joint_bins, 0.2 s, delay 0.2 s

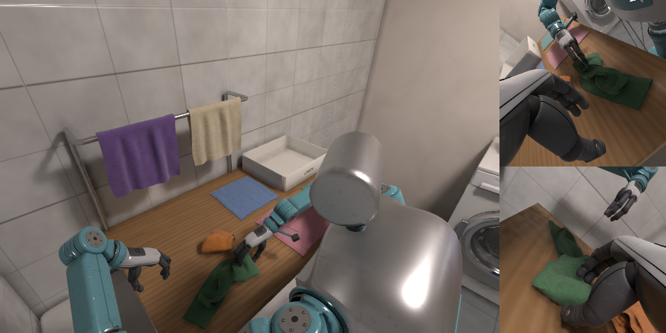R joints 73 40 -81 125 48 -36 19, 425 31 27, 12 38 -92, 29 87 39, 45, tips 15 16 124, 21 77 125, 4 77 125. L joints 84 53 -46 80 110 -105 -69, 517 318 143, 0 1 -100, 18 98 1, 50, tips 15 -14 124, 21 -79 126, 4 -79 125. Torso joints 184. Base. Camera 30 456 762, 57 -64 -51, -75 -66 -1

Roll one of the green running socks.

126 127 128 127 126 129 128 87 128 129 128 128 125 128 128 126 128 128 128 128 128 128 128 128 134 128 128 128 128 128 128 128 128 128 128 128 128 128
